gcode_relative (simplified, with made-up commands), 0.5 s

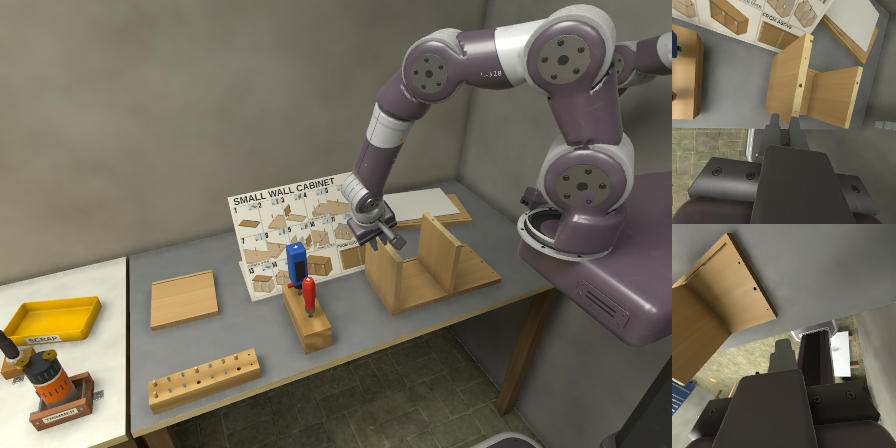R 397 -161 956, -11 32 -94, -30 -91 -27, 0. L 411 312 1060, 34 -36 -87, -3 -93 38, 15. Base. Camera -279 698 1659, 76 -31 -57, -39 -92 -2

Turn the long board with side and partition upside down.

T1 G91 G1 X6.5 Y27.9 Z-53.6 A0.0 B0.1 C-0.5 S0.0
T2 G91 G1 X3.4 Y-2.6 Z-13.8 A0.0 B0.1 C-0.5 S0.0
